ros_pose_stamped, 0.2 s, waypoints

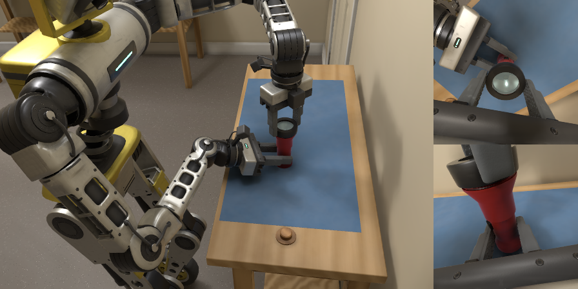R 422 124 30, 87 43 -26, 44 -90 0, 34. L 421 123 124, 0 0 -100, 68 73 0, 59. Base. Camera 519 -628 725, -26 71 -65, 96 27 -8
right_pose: {position: {x: 0.4218, y: 0.1237, z: 0.0298}, orientation: {x: -0.773, y: -0.180, z: -0.592, w: 0.139}}
right_gripper: {position: 0.0344}
left_pose: {position: {x: 0.4209, y: 0.1234, z: 0.1238}, orientation: {x: -0.368, y: -0.930, z: -0.002, w: 0.001}}
left_gripper: {position: 0.0587}
base: {forward: 0.0000, left: 0.0000, turn_left: 0.000}

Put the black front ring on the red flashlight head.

right_pose: {position: {x: 0.4217, y: 0.1240, z: 0.0298}, orientation: {x: -0.773, y: -0.181, z: -0.592, w: 0.138}}
right_gripper: {position: 0.0000}
left_pose: {position: {x: 0.4209, y: 0.1234, z: 0.1228}, orientation: {x: -0.466, y: -0.885, z: -0.002, w: 0.001}}
left_gripper: {position: 0.0484}
base: {forward: -0.0001, left: 0.0000, turn_left: 0.000}
